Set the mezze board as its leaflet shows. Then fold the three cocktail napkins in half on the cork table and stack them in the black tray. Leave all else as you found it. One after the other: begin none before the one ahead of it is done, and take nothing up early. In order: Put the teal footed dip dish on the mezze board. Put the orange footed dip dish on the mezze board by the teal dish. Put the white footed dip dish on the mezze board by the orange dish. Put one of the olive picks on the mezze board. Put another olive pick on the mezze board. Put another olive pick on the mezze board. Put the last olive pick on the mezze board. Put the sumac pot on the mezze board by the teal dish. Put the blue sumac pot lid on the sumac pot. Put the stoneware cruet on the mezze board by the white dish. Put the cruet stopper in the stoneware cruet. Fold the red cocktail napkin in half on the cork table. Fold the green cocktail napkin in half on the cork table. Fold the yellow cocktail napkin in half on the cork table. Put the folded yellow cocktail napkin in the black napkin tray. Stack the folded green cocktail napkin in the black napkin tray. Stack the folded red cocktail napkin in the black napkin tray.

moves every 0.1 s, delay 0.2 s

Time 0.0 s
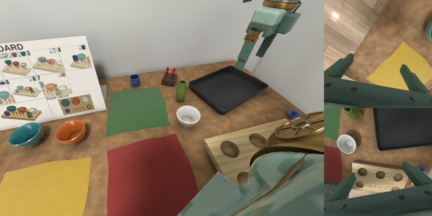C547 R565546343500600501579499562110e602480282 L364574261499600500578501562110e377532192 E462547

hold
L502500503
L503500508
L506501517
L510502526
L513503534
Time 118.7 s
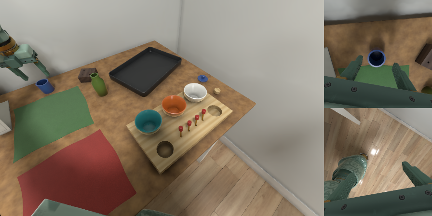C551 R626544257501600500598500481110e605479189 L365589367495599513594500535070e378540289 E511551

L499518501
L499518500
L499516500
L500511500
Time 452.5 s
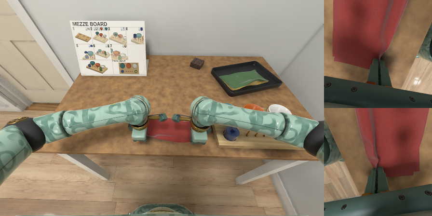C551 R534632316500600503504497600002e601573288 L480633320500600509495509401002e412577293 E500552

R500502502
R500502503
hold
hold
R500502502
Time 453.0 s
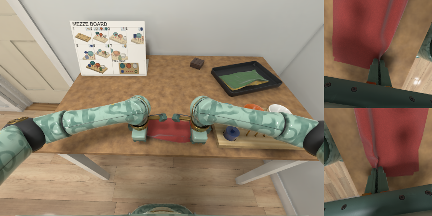C551 R534632316500600503504497600002e601573288 L480633320500600509495509401002e412577293 E500552

hold
R500502503
hold
hold
R501502502
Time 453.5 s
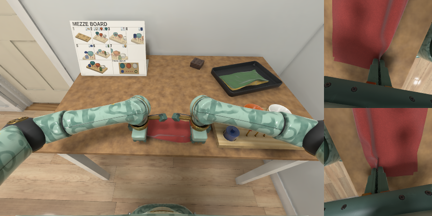C551 R534632317500600503504497600002e601573288 L480633320500600509495509401002e412577293 E500552

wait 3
R500500501501500500524
R500498501502500500500
R500497502503500500500
R500497502503500500500
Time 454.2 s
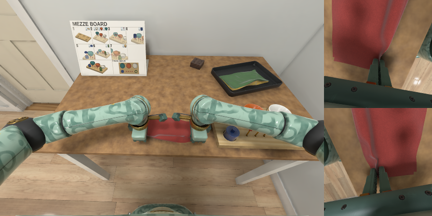C551 R534632317500600504504496600023e601573288 L480633320500600509495509401002e412577292 E500552

R500498504503500500500
R500499506
R501500508501500500500
R501499509
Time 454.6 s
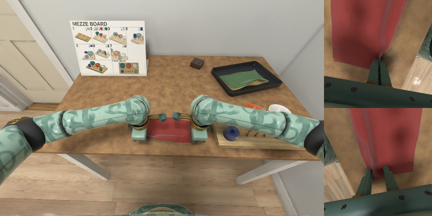C551 R534631319500600508504492600026e601573288 L480633320500600509495509401002e412577292 E500552

R500499510
R500500510
R500501510
R501501510
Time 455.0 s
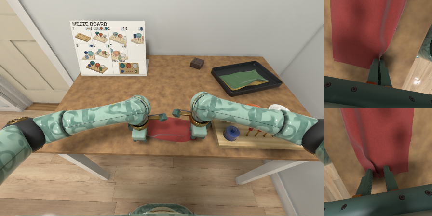C551 R534631323500600508504492600026e600573289 L480633320500600509495509401002e412577292 E500552

R501500510
R500499511
R500499511
R500500511
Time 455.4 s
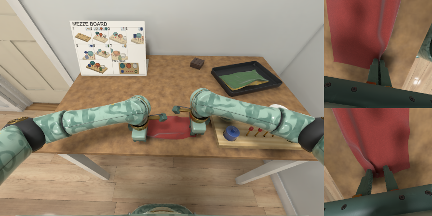C551 R535631327500600508504492600026e599573290 L480633320500600509495509401002e412577292 E500552

R501500510
R501500509
R500500508
R500499507
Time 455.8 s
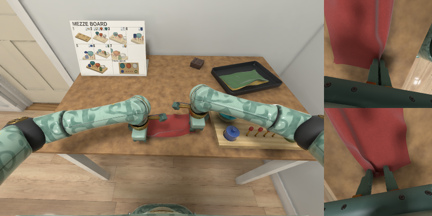C551 R535631332500600508504492600026e597572291 L480633320500600509495509401002e412577292 E500552

R500499505
R500500503
hold
hold
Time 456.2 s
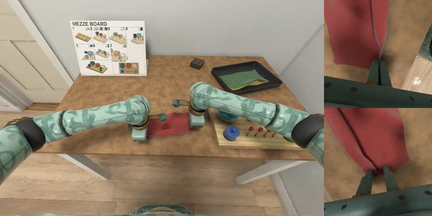C551 R535631334500600508504492600026e596572292 L480633320500600509495509401002e412577292 E500552

hold
R500500499500500500537
R499499499499498500500
R498498497498496500500
R498498496498495500500
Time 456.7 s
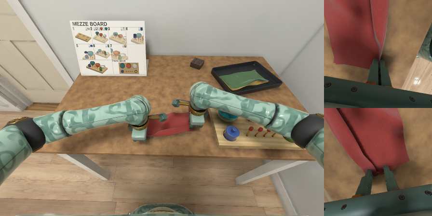C551 R535631334500600508504492600041e596572292 L480633320500600509496509401002e412577292 E500552

R498498494497494500500
R497498494496494499500
R496498494496494499500
R496498494496493500500
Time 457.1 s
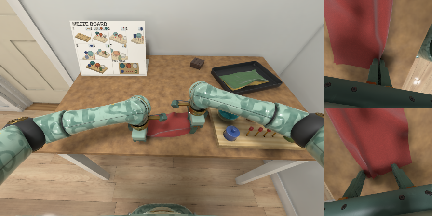C551 R534631333499600505497495600063e596572292 L480633320500600509495509401002e412577292 E500552

R497499493496493500500
R497500493497493500500
R497501494497494499500
R497501495497495499500
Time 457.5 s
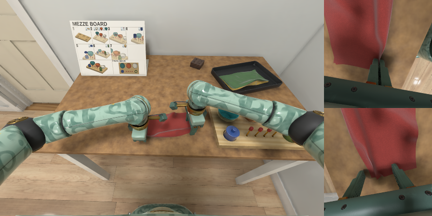C551 R533630330500600499487501599063e594571294 L480633320500600509495509401002e412577292 E500552

R498503497498497500500
R500505499
hold
R500501500
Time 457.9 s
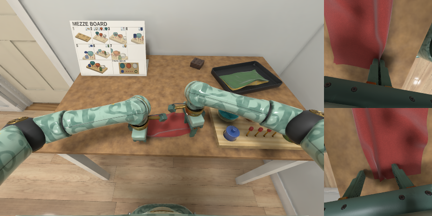C551 R531631328501600495480505598063e593571294 L480633320500600509496509401002e412577292 E500552

R500501501
R500501502
R499501504
R499501506
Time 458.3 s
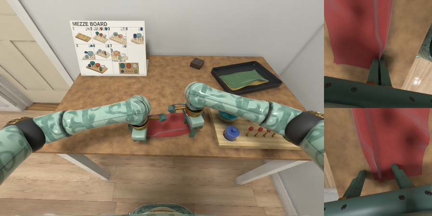C551 R531632329501600496480504598063e593572294 L480633320500600509496509401002e412577293 E500552

R499501507
R499501508
R498501508
R498501508
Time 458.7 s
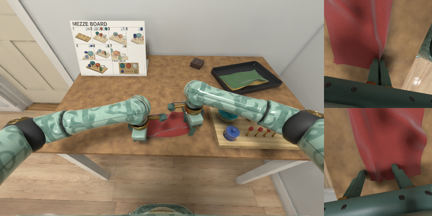C551 R531632331500600496480504598063e592572295 L480633320500600509496509401002e412577293 E500552

R499501508
R499501508
R499501508
R498501508
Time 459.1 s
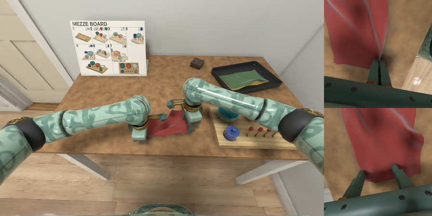C551 R530632334500600495480505598063e589571296 L480633320500600509495509401002e412577293 E500552

R498501508
R499501507
R500501505
R500501504
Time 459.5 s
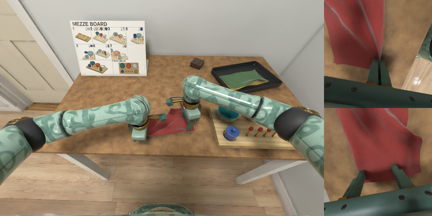C551 R529632337500600495480505598063e587571297 L480633320500600509496509401002e412577293 E500552

hold
hold
hold
hold
